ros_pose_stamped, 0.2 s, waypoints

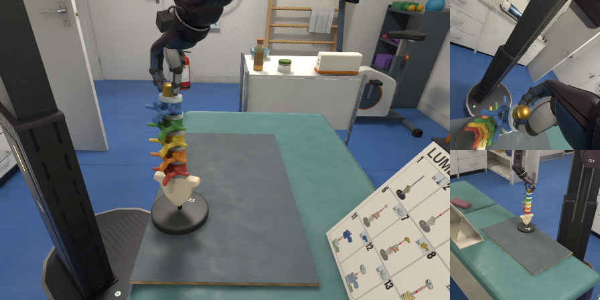R 57 -420 341, -1 0 -100, -1 100 0, 21, tips 13 22 104, 20 55 105, 5 57 106, -8 35 47, -18 35 43. Base. Camera -249 -854 525, 62 58 -53, 69 -72 2
pose: {position: {x: 0.0566, y: -0.4196, z: 0.3412}, orientation: {x: 0.006, y: -1.000, z: -0.002, w: 0.005}}
gripper: {position: 0.0214}
thumb: {thumb_x: 0.0129, thumb_y: 0.0224, thumb_z: 0.1042}
index: {index_x: 0.0203, index_y: 0.0554, index_z: 0.1049}
middle: {middle_x: 0.0054, middle_y: 0.0574, middle_z: 0.1056}
ring: {ring_x: -0.0081, ring_y: 0.0354, ring_z: 0.0470}
little: {little_x: -0.0183, little_y: 0.0352, little_z: 0.0427}
base: {forward: 0.0000, left: 0.0000, turn_left: 0.000}

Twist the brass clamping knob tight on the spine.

pose: {position: {x: 0.0579, y: -0.4191, z: 0.3417}, orientation: {x: -0.397, y: -0.918, z: -0.003, w: 0.001}}
gripper: {position: 0.0070}
thumb: {thumb_x: 0.0133, thumb_y: 0.0381, thumb_z: 0.0993}
index: {index_x: 0.0189, index_y: 0.0482, index_z: 0.1028}
middle: {middle_x: 0.0050, middle_y: 0.0472, middle_z: 0.1022}
ring: {ring_x: -0.0082, ring_y: 0.0355, ring_z: 0.0470}
little: {little_x: -0.0178, little_y: 0.0344, little_z: 0.0434}
base: {forward: 0.0002, left: 0.0002, turn_left: 0.000}
